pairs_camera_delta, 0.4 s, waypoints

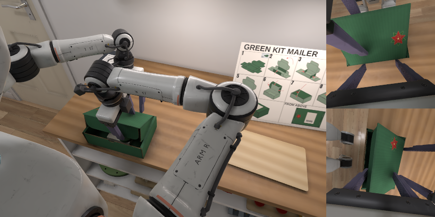R -131 54 686, 7 51 86, 29 -83 47, 92. L -142 -9 779, -4 82 57, -95 -20 23, 110. Base. Camera 647, 0 -67 -75

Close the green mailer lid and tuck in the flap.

R: position x=-6 y=+11 z=+4 rotation rx=-9.1 ry=-2.3 rz=+2.4 grip=+17 | L: position x=-1 y=-1 z=-1 rotation rx=-0.1 ry=+0.1 rz=+0.2
